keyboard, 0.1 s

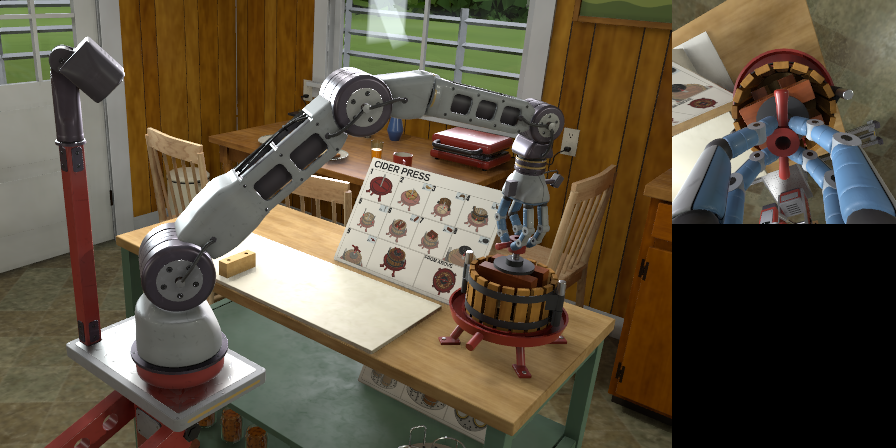R 400 517 1294, -1 100 1, 47 1 -88, 10, tips 19 -13 145, 18 13 145, -18 10 146, -18 -12 146. Base. Camera 759, 2 36 93, 100 -4 0

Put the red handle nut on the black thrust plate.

> s1 x10 thumb 0 -5 2 index 0 7 3 middle 0 9 5 ring 0 -9 4
